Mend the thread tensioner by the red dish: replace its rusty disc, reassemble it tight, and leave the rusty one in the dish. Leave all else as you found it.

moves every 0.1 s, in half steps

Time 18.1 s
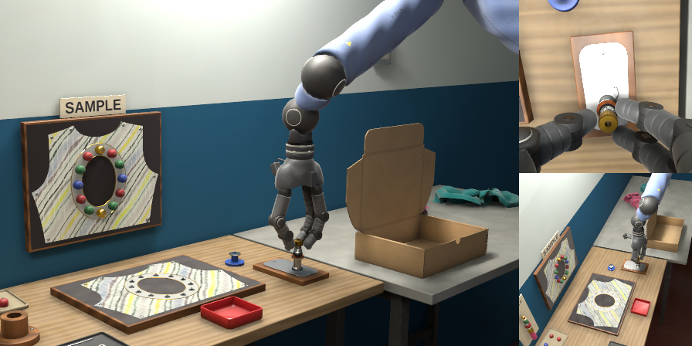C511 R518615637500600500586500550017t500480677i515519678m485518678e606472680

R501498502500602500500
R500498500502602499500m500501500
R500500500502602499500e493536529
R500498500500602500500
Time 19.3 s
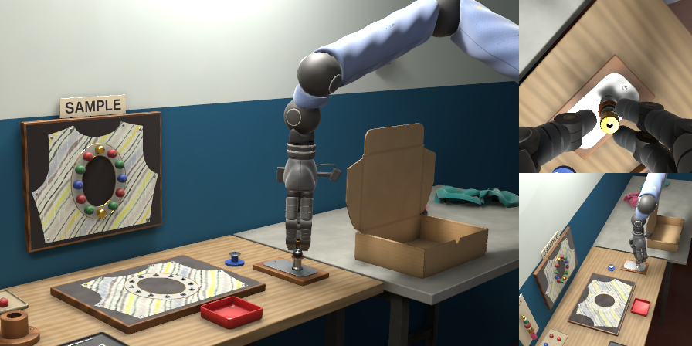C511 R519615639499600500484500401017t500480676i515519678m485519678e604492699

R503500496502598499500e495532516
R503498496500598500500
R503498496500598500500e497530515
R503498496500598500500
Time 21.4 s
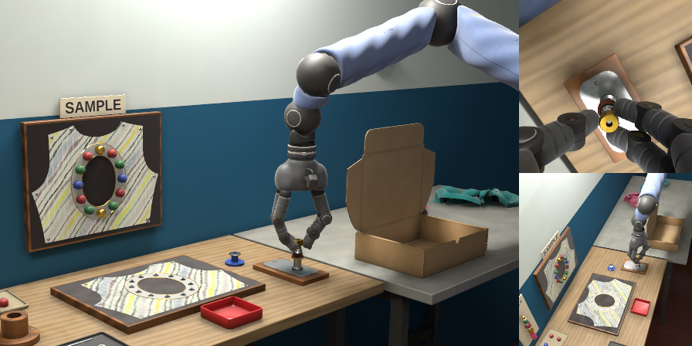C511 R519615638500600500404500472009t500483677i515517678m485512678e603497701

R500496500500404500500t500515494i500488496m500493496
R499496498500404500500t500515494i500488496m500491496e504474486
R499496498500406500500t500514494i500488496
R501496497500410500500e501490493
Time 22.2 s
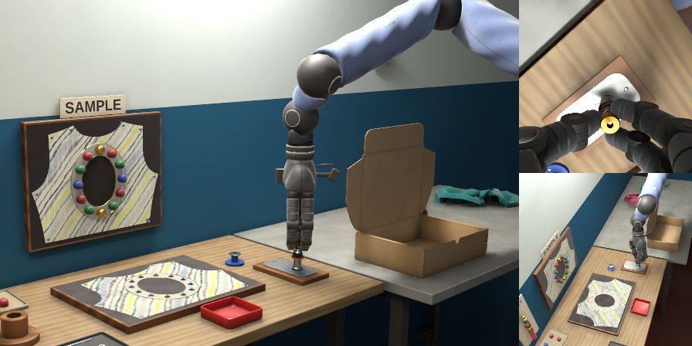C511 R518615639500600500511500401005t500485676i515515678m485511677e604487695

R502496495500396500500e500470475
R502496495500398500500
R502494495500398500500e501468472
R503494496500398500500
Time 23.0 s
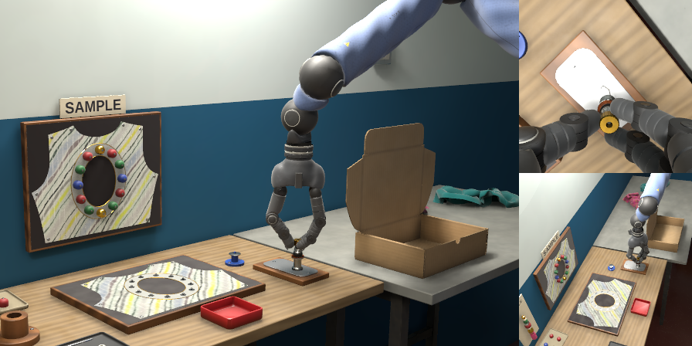C511 R517615637500600500600500506005t500485677i515514678m485510677e605473682

R504494498500398500500e501470463
R504494498500396500500
R504494498501396502500
R504494498501394502500e501470459
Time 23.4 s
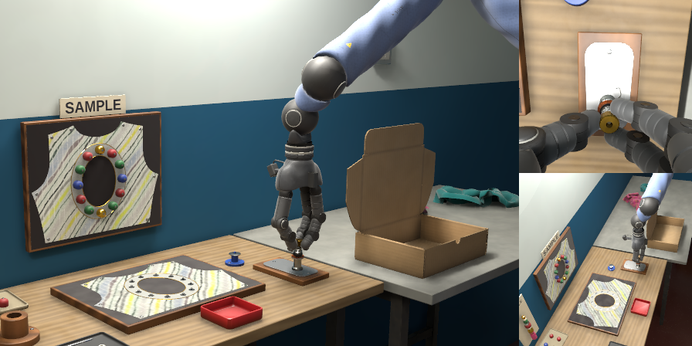C511 R518615637500600500568500574005t500485677i515514678m485510677e606467674

R504494500500392500500
R504494500500392500500e499470451
R503494501500394500500
R503492501500394500500
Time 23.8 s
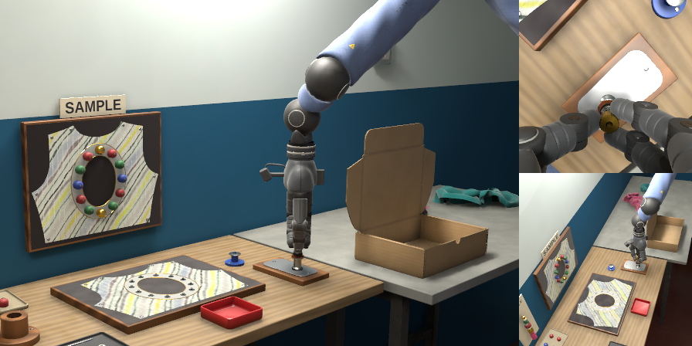C511 R519615637500600500495500600005t500485677i515514678m485510677e606460663

R502492499500398500500
R502494499500400500500
R500492500501426502500
R499492498501466502500
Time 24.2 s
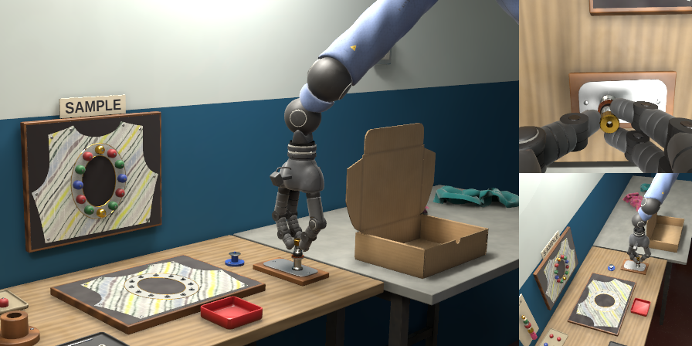C511 R519615637500600500433500574005t500485677i515514678m485510677e606455655

R499494498
R499494498500500500500
hold
hold
R499494498500504500500t500512495i500492497m500495498
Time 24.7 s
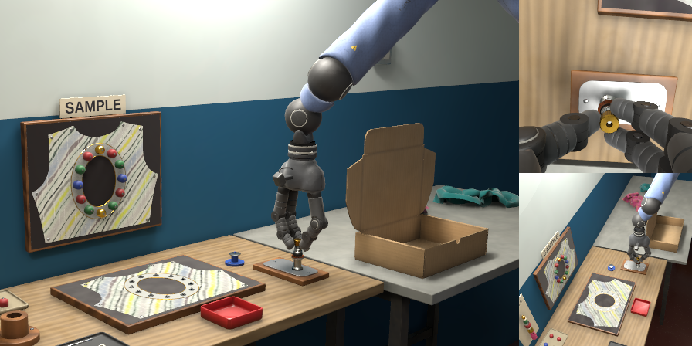C511 R519615637500600500430500571005t500485677i515514678m485510677e606455654

R499494498500508500500t500504497i500497498m500501499e497512520
R498494496500536500500t500497500i500503500m500507501e497532563
R496494497500574500500t500495500i500504500m500508501e498544582
R497496499500600500500t500495501i500504500m500508501
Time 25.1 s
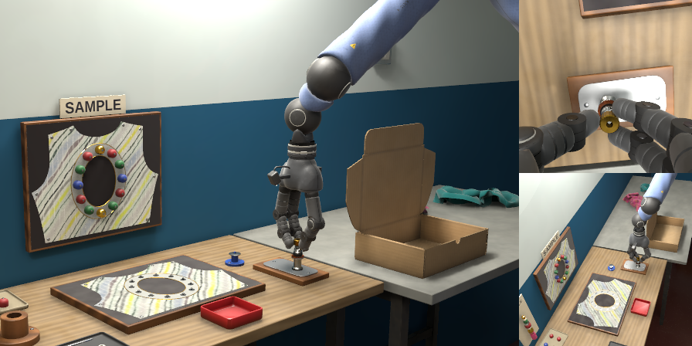C511 R519615637500600499452500587011t500482676i515517678m485515678e607460665

R498498496502608499500t500496500i500503500
R497498495502608499500t500499500m500502500
R498498496500604500500
R499500498500602500500m500499500e494534539
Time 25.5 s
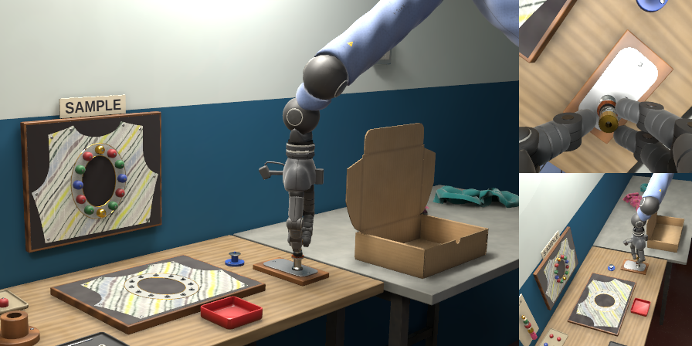C511 R518615637500600500528500596018t500479677i515519678m485520678e606467676

R499498498500602500500
R499498498502602499500
R500500500502602499500
R500500500500602500500e493536531
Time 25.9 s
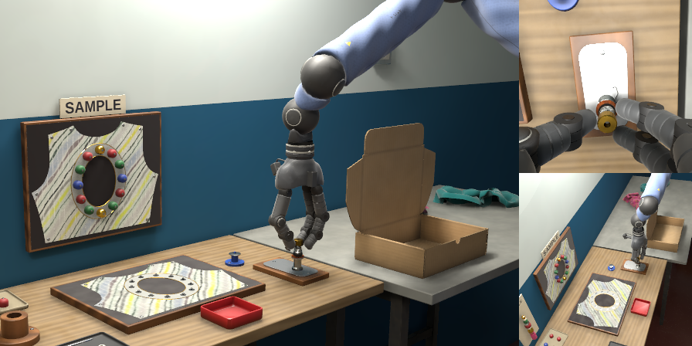C511 R518615637500600500586500550018t500479677i515520678m485519678e605474683

R499498498500602500500
R499496498502602499500
R500498500502602499500
R500500500500602500500e494536528
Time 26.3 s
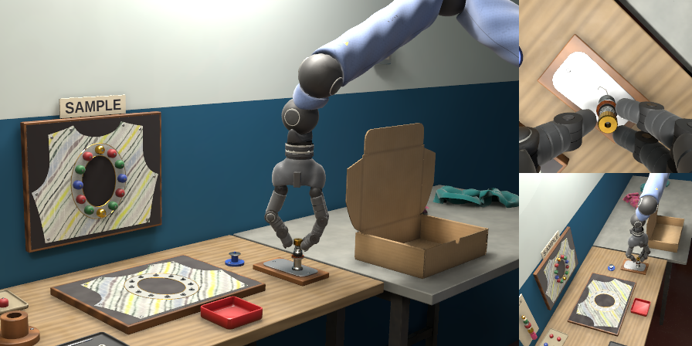C511 R518615638500600500597500477017t500479677i515520678m485519678e605482690

R503498501500602500500
R504498498502602499500
R504498498502602499500e493536522
R502498499500602500500
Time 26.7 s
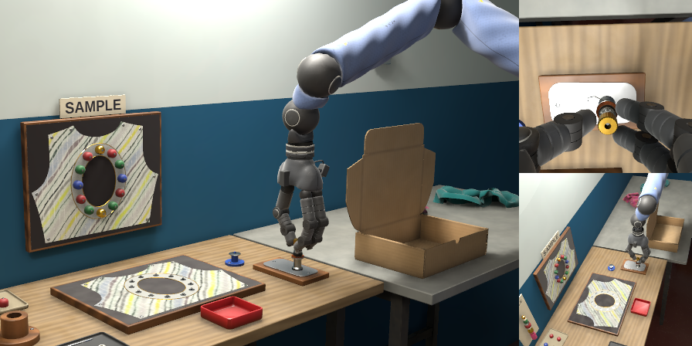C511 R518615638500600500563500422017t500479677i515520678m485519678e604489695

R504498498500602500500e496534522
R504500498500602500500
R503498496502600499500e495530516
R504498498502598499500
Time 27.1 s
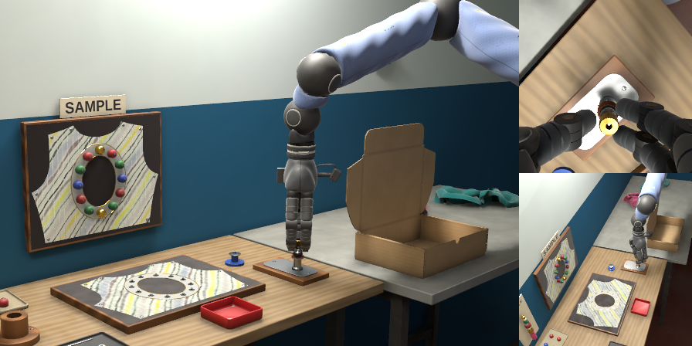C511 R519615638500600500484500401017t500479677i515520678m485519678e604495700

R503498496500598500500
R503498496500596500500e495532516
R503498496500596500500
R502498495500598500500e494528510
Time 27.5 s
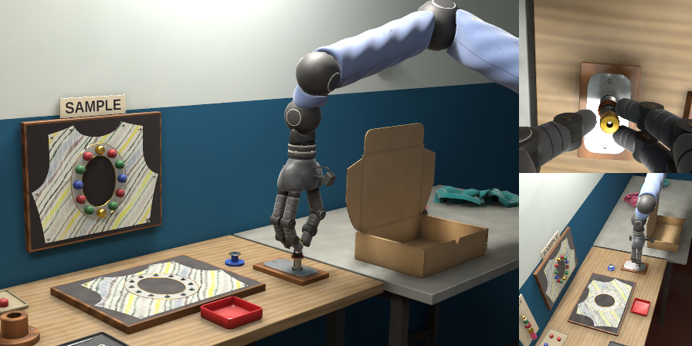C511 R519615638500600500423500437017t500479677i515520678m485519678e603501703

R502500495500598500500
R500498496502598499500e493528508
R500498496502598499500
R500498496500598500500e495524507
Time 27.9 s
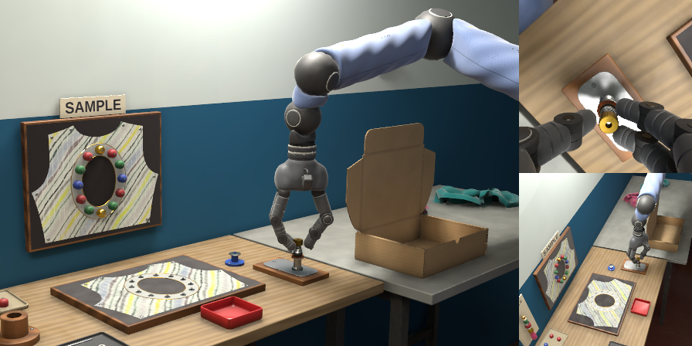C511 R519615638500600500400500504017t500479677i515520678m485519678e602507705

R500498496500576500500
R501498497500538500500
hold
hold
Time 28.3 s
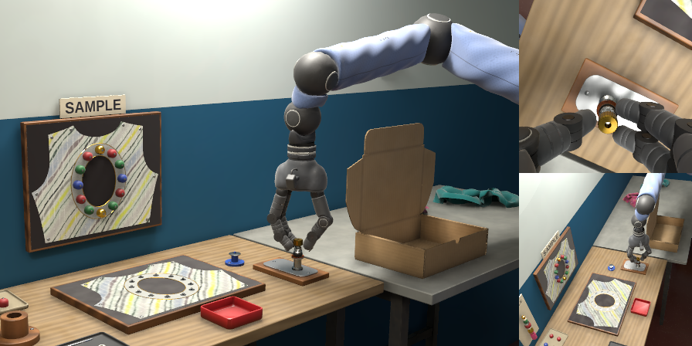C511 R519615638500600500408500538017t500479677i515520678m485519678e601509706

R501496497500494500500t500504500i500495500m500495500e501492497
R502496499500486500500t500505500e504474491
R502496499500456500500t500505500i500495500m500495500e505460484
R502498499500424500500t500501500i500494500m500494500
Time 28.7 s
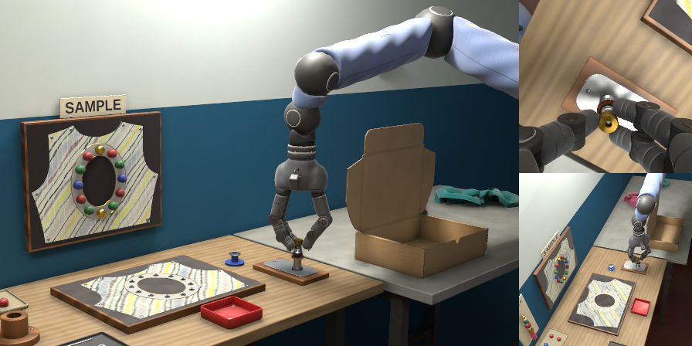C511 R519615638500600500403500524010t500483677i515516679m485515678e602503704

R502498499500408500500t500499500i500499500m500495500e505472488
R500498500500404500500t500502499i500498499m500499499
R500496500500402500500t500508497i500494497m500497498e504474486
R500498500500402500500t500513495i500489495m500494496
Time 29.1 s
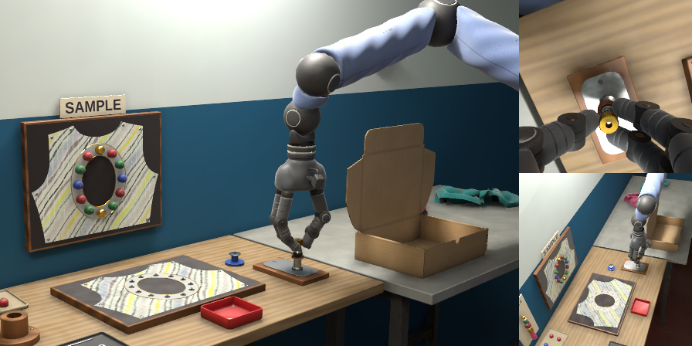C511 R519615638500600500410500456008t500483677i515516679m485512678e603497701

R500496500500404500500t500515494i500487495m500491496e502476487
R499496498500408500500
R499496498500410500500t500513495
R501496497500410500500
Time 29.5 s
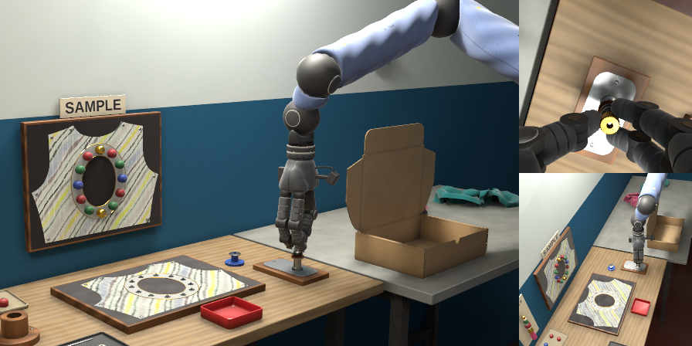C511 R519615639500600500459500409006t500485676i515515678m485512677e604492698

R500496496500406500500t500512495
R500494496500404500500
R500494496500400500500
R500496496500398500500e503472480
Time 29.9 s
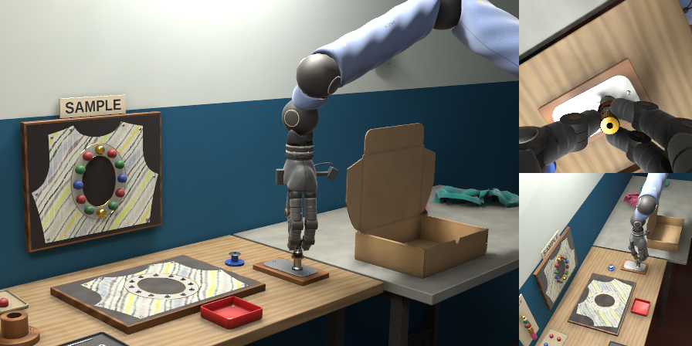C511 R518615639500600500528500404005t500485676i515514678m485512677e604488694

R502496495500398500500
R502494495500398500500e502470474
R503494496500398500500
R503494496500398500500e501468472
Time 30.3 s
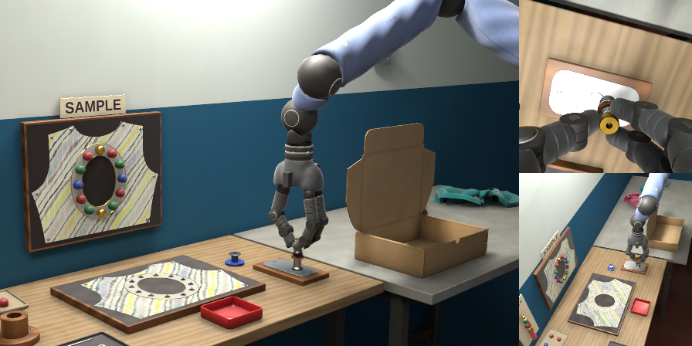C511 R517615638500600500586500450005t500485676i515514678m485511677e605481689

R503494496500398500500
R503494496500398500500e501468468
R503494496500398500500
R503494496500398500500
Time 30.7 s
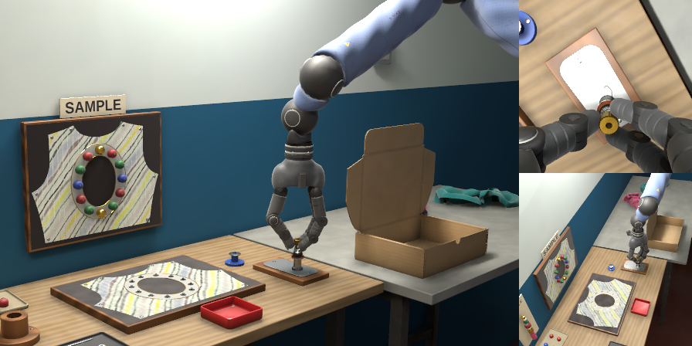C511 R518615637500600500597500523005t500484677i515514678m485511677e605473682

R503494496500398500500e502470465
R504494498500398500500
R505494497500396500500e502468461
R504494498500396500500
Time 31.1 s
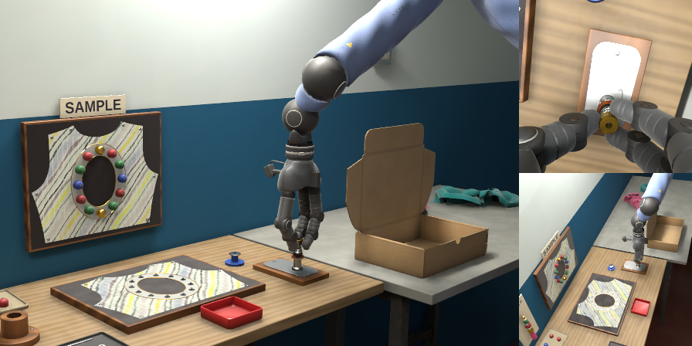C511 R518615637500600500555500584005t500484677i515514678m485511677e606466673

R504494498500394500500
R504494498500392500500e501472454
R504494500500392500500
R504494500500394500500
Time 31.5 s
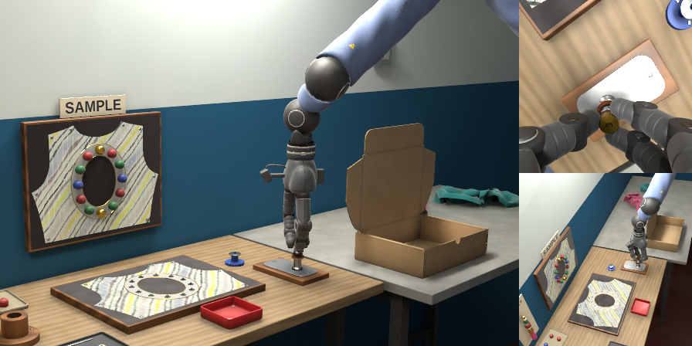C511 R519615637500600500479500598005t500484676i515514678m485511677e606460664

R503494501500394500500e499474451
R502494499500420500500
R502492499500464500500
hold
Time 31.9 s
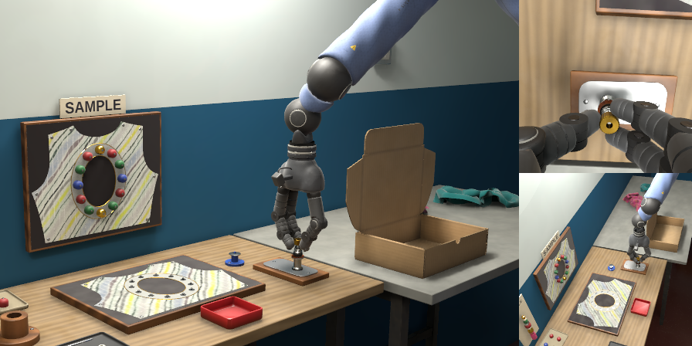C511 R519615637500600500431500572005t500485676i515514678m485511677e606456656

hold
R501494497501500502500i500491496m500493497
Rt500498502i500504502m500506503
Rt500471509i500521506m500530508
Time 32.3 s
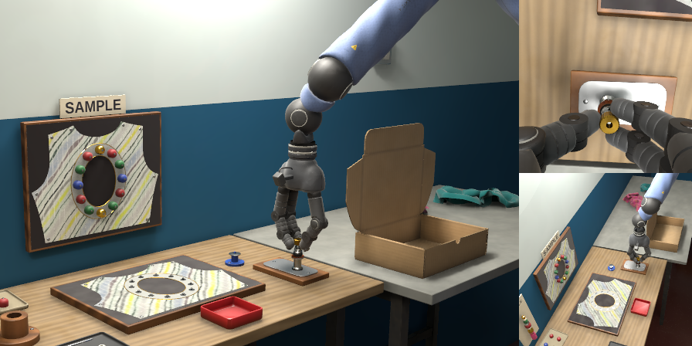C511 R519615637500600500430500572007t500484677i515515679m485512678e607456656

Rt500442506i500556505m500563505
Rt500436500i500558502m500570498
Rt500455494i500552495
Rt500475493i500530493m500526493
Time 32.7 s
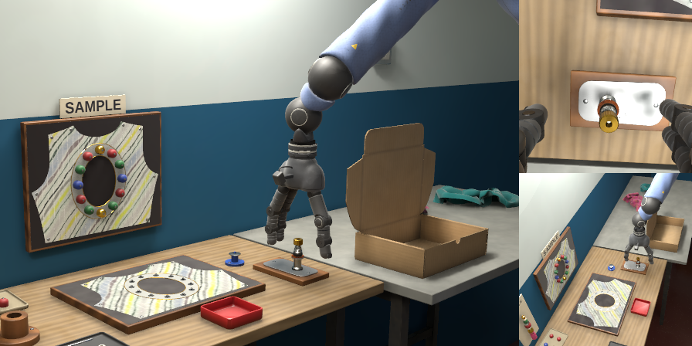C511 R519615637499600500430500572134t500421682i515573684m485580682e607456656

Rt500487495i500517494
Rt500492497i500508497
Rt500502498i500498498m500496499
R501498497500504500500t500511500i500489500m500489500e495510512
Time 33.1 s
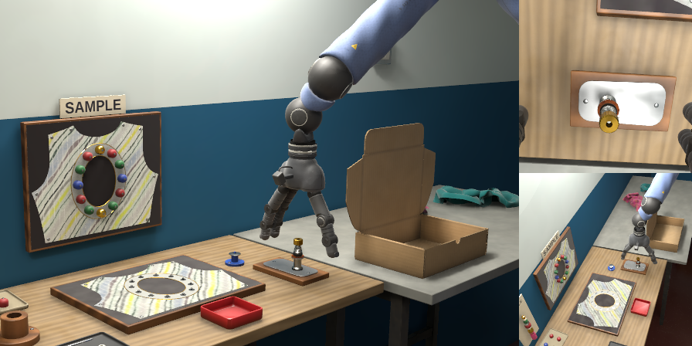C511 R519615637500600500431500572152t500409677i515589678m485588678e607456656

R499498498500516500500t500511500i500488500m500489500e494524537
R499500498500552500500t500511500i500489500m500489500e494542571
R499500498500584500500t500508499i500489499m500489499
R499500498500600500500t500506499i500489499m500490499
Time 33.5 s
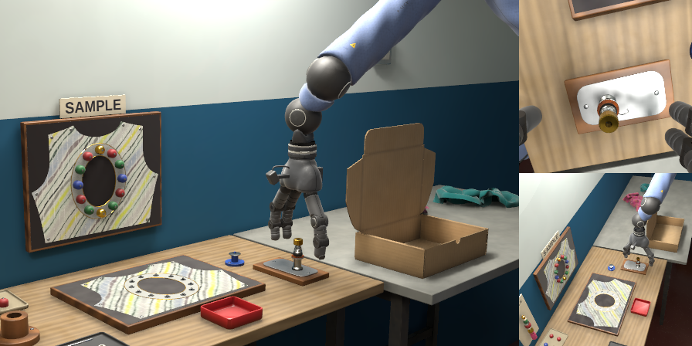C511 R519615637500600500452500587130t500422677i515575678m485575679e607462668

R497500495502606499500t500505500i500489500m500489500
R497500495502606499500t500506500i500487500m500488500
R498500496500606500500t500508500i500487500m500487500
R497500499500604500500t500509500i500488500m500488500e495538541
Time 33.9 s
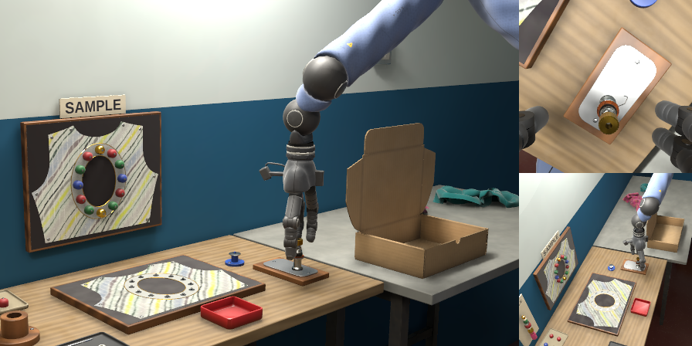C511 R518615637500600500536500593105t500431677i515558678m485559678e606469678

R500500500500602500500t500509500i500488499m500488500
R499500498500602500500t500509500i500488494m500488495
R498500501500602500500t500509500i500488490m500488491e493536533
R500500500502600499500t500510500i500486484m500487484
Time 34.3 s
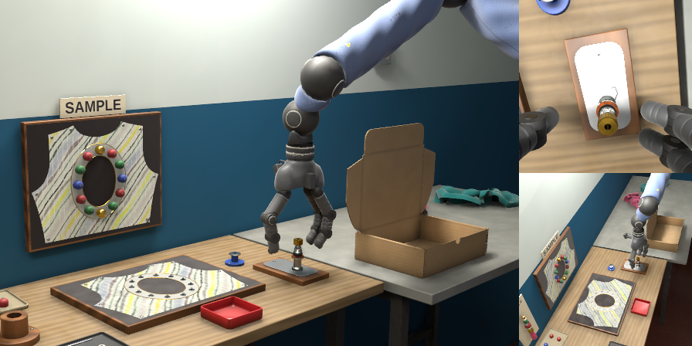C511 R518616638500600500590500543078t500442677i515542672m485543674e605477685

R499498498502600499500t500510500i500488488m500488487
R502500499500600500500t500511494i500490492m500489491
R500500500500602500500t500512488i500491497m500490496e495538530
R503502501500602500500t500512484i500489499m500490499
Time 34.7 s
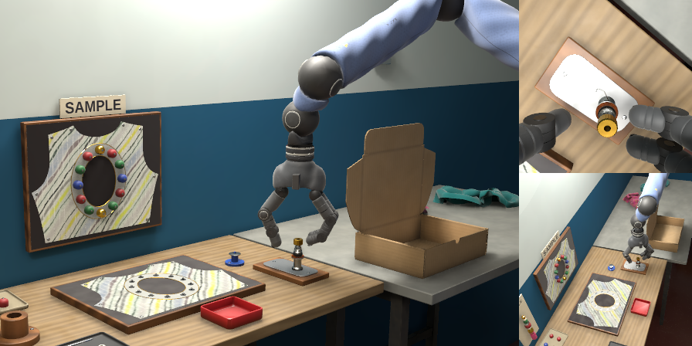C511 R518616638500600500595500470050t500456672i515529660m485529660e604484692

R501500497502600499500t500512487i500495500m500495500e493536522
R504500498502600499500t500510492i500495500m500495500
R502498499500600500500t500507497i500497500m500496500e495534521
R503500501500602500500t500506500
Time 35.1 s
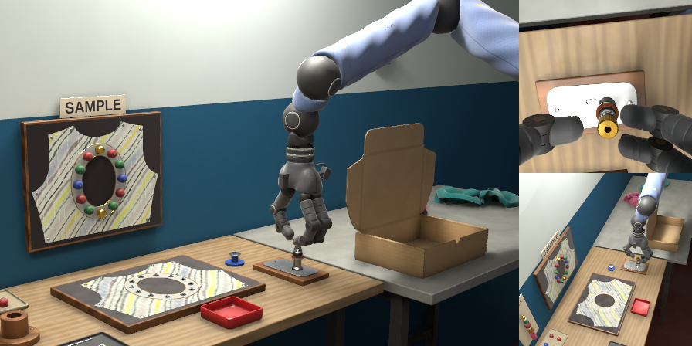C511 R518617638500600500549500413030t500469658i515522660m485522660e604491697

R504500498500602500500t500505500
R503502496500600500500t500507500e493536517
R504500498502598499500
R504500498502596499500t500501500m500499500e493530513
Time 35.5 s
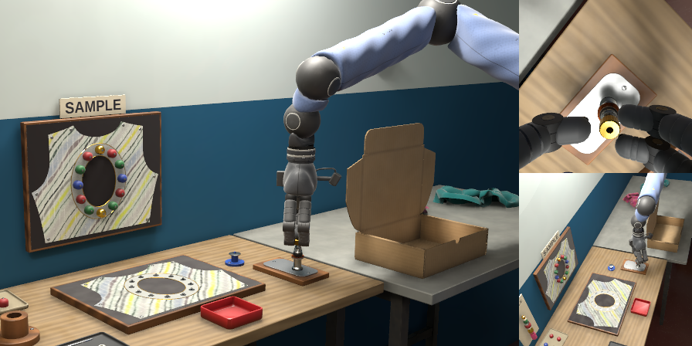C511 R518617639500600500486500401022t500475658i515520660m485520660e603498701

R503500496500596500500t500501499i500498499m500498499
R503500496500598500500t500499500i500500501m500499500e496530514
R502500495500598500500t500502500i500499500m500499500
R502498495500596500500i500501501m500501501
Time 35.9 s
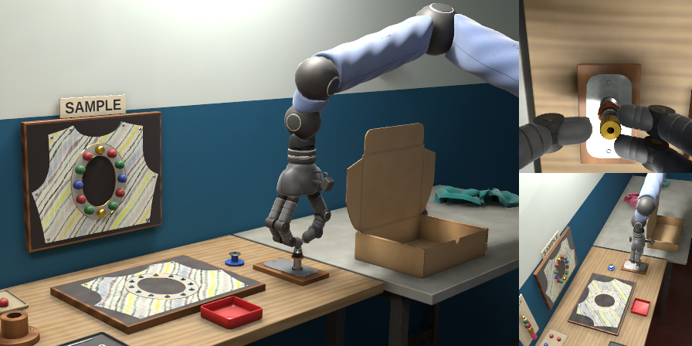C511 R519617638500600500424500435020t500477658i515520660m485519660e602504704

R502500495500596500500m500501500e494530510
R501500497500596500500
R500498496500576500500
R501498497502538499500
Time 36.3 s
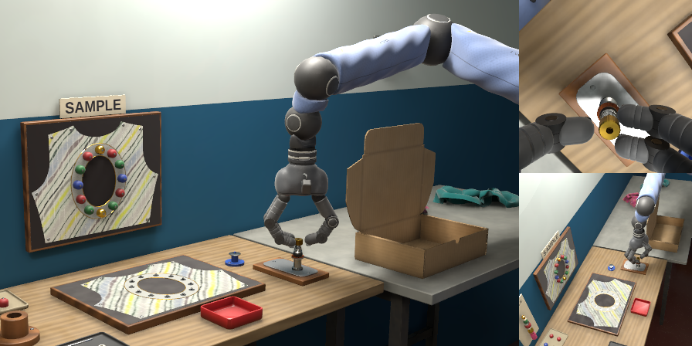C511 R519618638500600500400500504019t500478658i515520660m485520660e601510706

R501498497
hold
hold
R501496497500496500500t500505500i500495499m500495500e503488496
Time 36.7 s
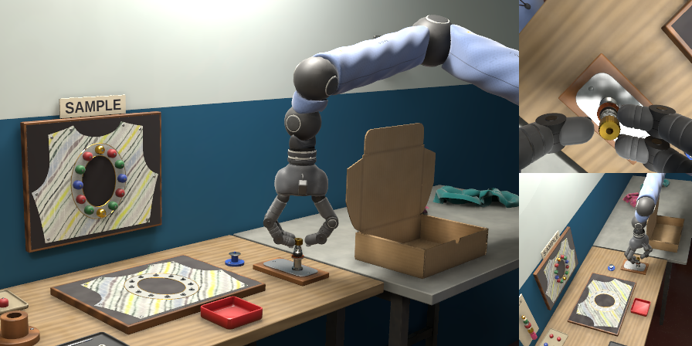C511 R519618638500600500400500508019t500478658i515520660m485520660e601510706

R501496497500486500500e505468488
R501496497500456500500i500495499e505460484
R500498500500424500500t500503500i500500501m500495500e506464486
R500498500500408500500t500498500i500501500m500495500
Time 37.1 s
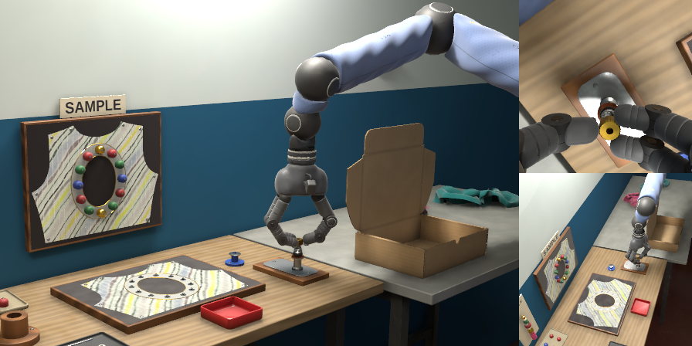C511 R519618638500600500403500477010t500483658i515516660m485515660e602502702

R500498500500404500500t500499500i500499500m500500499e503476489
R499498498498404501500t500501499i500497499m500500499
R501496497500404500500t500504498i500496498m500499498e502474487
R500496500500404500500i500496498m500498499
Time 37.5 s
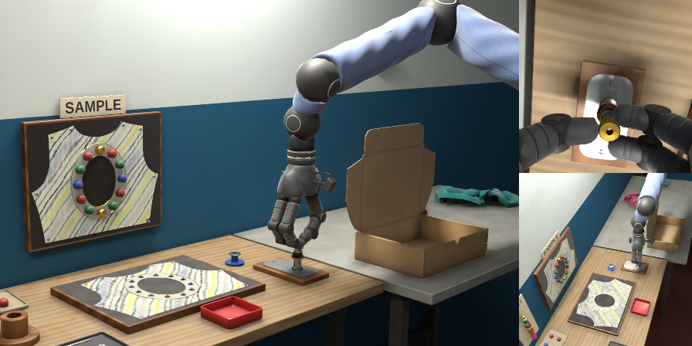C511 R519618638500600500441500419009t500483658i515516660m485514659e603496700

R499496498500406500500t500504498i500495498m500497499
R499496498500412500500m500496499
R499496498500410500500t500503499
R501496497500406500500
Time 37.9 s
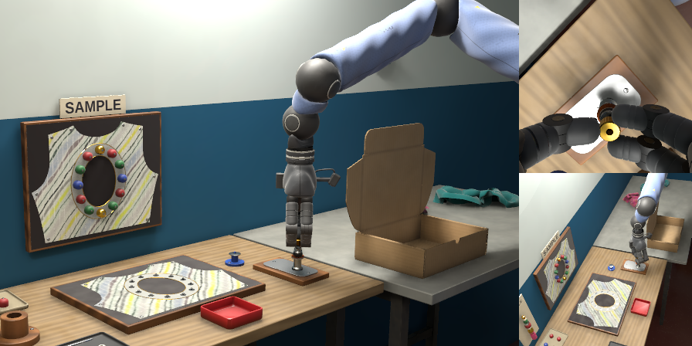C511 R518618639500600500505500400007t500484658i515515660m485513660e603492697

R501496497500400500500t500504499
R500496496501398502500m500496498e500474479
R500498496501398502500i500497499
R500496496500398500500e500472475
